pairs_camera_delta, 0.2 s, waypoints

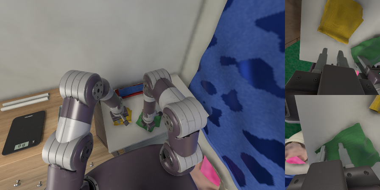R 34 224 855, -2 59 81, -54 -69 49, 34. L -135 164 779, 1 57 82, 91 -35 23, 30. Base. Head -20 52. Camera 826, 0 -62 -79

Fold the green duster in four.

R: position x=+1 y=+1 z=+0 rotation rx=-0.5 ry=+0.1 rz=-0.1 grip=+1 | L: position x=+0 y=+0 z=+0 | base forward=+0 left=+0 turn_left=+0.0
